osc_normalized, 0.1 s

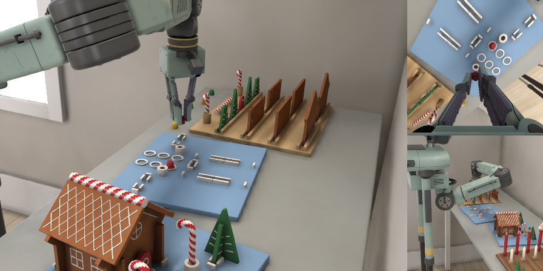R 522 312 110, 0 1 -100, -69 -73 -1, 14. Base. Camera 910 -547 474, -33 85 -40, 93 38 3

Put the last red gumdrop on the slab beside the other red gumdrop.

[0.009, -0.058, -0.099, 0.003, 0.005, -0.012, 0.81, 0.000, 0.000, 0.000]
